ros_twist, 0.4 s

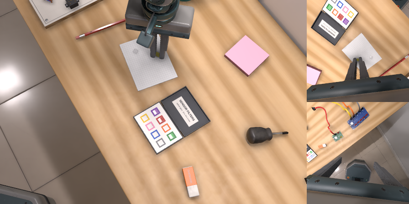R 595 94 1041, 0 0 -100, 0 -100 0, 128. L 471 649 835, 0 0 -100, -100 -5 0, 10. Camera 540 273 1561, -7 33 -94, 97 23 1

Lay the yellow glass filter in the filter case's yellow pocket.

right_twist: {linear: {x: 0.000, y: 0.000, z: 0.000}, angular: {x: 0.00, y: 0.00, z: 0.00}}
right_gripper: {position: 0.128}
left_twist: {linear: {x: 0.000, y: 0.000, z: 0.000}, angular: {x: 0.01, y: 0.00, z: 0.00}}
left_gripper: {position: 0.019}
